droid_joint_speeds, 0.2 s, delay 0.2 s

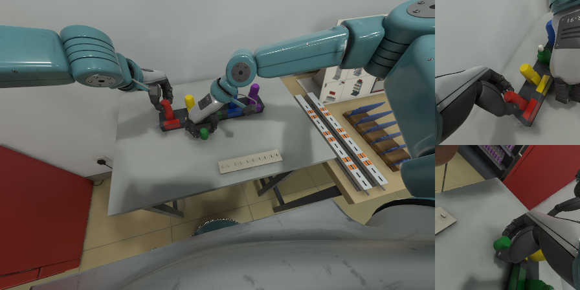R joints 109 35 -109 107 107 -39 -29, 465 -42 30, 1 0 -100, 0 100 0, 34, tips 15 22 125, 23 71 126, 7 72 126. L joints 122 31 -112 110 66 -54 67, 552 61 93, 0 -1 -100, -91 41 0, 25, tips 15 -25 125, 24 -65 126, 7 -65 126. Torso joints 189. Base. Camera 185 -16 424, 48 -12 -87, -25 -97 0

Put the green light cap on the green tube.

[-0.01, 0.01, 0.00, 0.00, 0.00, 0.00, -0.01, 0.90, 0.000, 0.008, 0.000, 0.000, -0.006, 0.000, 0.000, -0.019, 0.000, -0.05, 0.13, 0.01, -0.12, 0.37, 0.42, -1.01, 0.93, 0.000, -0.010, -0.004, 0.000, 0.000, 0.000, 0.000, 0.000, 0.000, 0.000, 0.000, 0.000, 0.00]
